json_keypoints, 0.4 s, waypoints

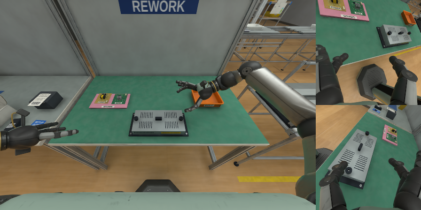R 536 -138 170, -8 86 -50, 89 29 35, 99, tips 0 -60 146, 23 102 129, 0 56 147, -23 102 129. L 352 392 169, 57 -51 -65, -33 -86 38, 99, tips 0 61 146, 23 -98 133, 0 -56 147, -23 -98 133. Base. Head 0 48. Camera 132 0 579, 67 0 -74, 0 -100 0
{"right": {"points": [545.6, -241.6, 230.5, 483.1, -155.7, 149.1, 588.7, -121.1, 191.1], "thumb": [0.0, -60.3, 145.6], "index": [23.0, 102.4, 128.9], "middle": [0.0, 56.2, 147.0], "ring": [-23.0, 102.4, 128.9]}, "left": {"points": [283.0, 453.1, 247.1, 332.0, 341.2, 192.3, 371.1, 443.7, 146.6], "thumb": [0.0, 60.7, 145.6], "index": [23.0, -98.4, 132.9], "middle": [0.0, -55.8, 146.9], "ring": [-23.0, -98.4, 132.9]}, "base": [0.0, 0.0, 0.000], "head": [0.000, 0.838]}

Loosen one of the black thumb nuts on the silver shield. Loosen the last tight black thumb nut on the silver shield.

{"right": {"points": [536.5, -228.6, 242.7, 485.4, -153.4, 151.5, 570.4, -123.4, 176.6], "thumb": [0.0, -49.6, 145.1], "index": [23.0, 102.2, 129.1], "middle": [0.0, 38.7, 146.3], "ring": [-23.0, 102.2, 129.1]}, "left": {"points": [324.6, 403.3, 232.2, 350.2, 281.8, 197.8, 393.0, 343.1, 141.1], "thumb": [0.0, 50.3, 144.7], "index": [23.0, -102.4, 129.0], "middle": [0.0, -38.4, 146.8], "ring": [-23.0, -102.4, 129.0]}, "base": [-0.1, -0.8, 0.000]}
